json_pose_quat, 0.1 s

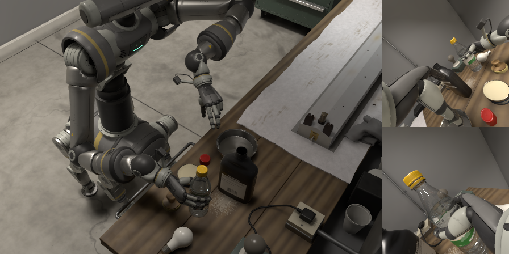R 753 -285 142, 68 71 -17, 72 -69 -1, 45, tips 13 14 105, 17 73 106, 4 71 105, -10 74 102, -23 81 89. L 620 -84 188, 32 -19 -93, -80 46 -37, 81, tips 12 11 103, 20 -88 105, 5 -90 105, -8 -34 55, -18 -33 50. Camera 1106 -824 1106, -41 54 -73, 79 61 1
{"right": {"position": [0.753, -0.285, 0.142], "rotation": [0.255, -0.705, -0.296, -0.592], "gripper": 0.045, "thumb": [0.013, 0.014, 0.105], "index": [0.017, 0.073, 0.106], "middle": [0.004, 0.071, 0.105], "ring": [-0.010, 0.074, 0.102], "little": [-0.023, 0.081, 0.089]}, "left": {"position": [0.620, -0.084, 0.188], "rotation": [0.092, -0.490, 0.851, -0.165], "gripper": 0.081, "thumb": [0.012, 0.011, 0.103], "index": [0.020, -0.088, 0.105], "middle": [0.005, -0.090, 0.105], "ring": [-0.008, -0.034, 0.055], "little": [-0.018, -0.033, 0.050]}}

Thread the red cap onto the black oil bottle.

{"right": {"position": [0.753, -0.285, 0.143], "rotation": [0.255, -0.706, -0.296, -0.591], "gripper": 0.030, "thumb": [0.015, 0.040, 0.099], "index": [0.018, 0.057, 0.105], "middle": [0.004, 0.065, 0.104], "ring": [-0.011, 0.072, 0.102], "little": [-0.023, 0.082, 0.089]}, "left": {"gripper": 0.080, "thumb": [0.012, 0.011, 0.104], "little": [-0.018, -0.033, 0.049]}}
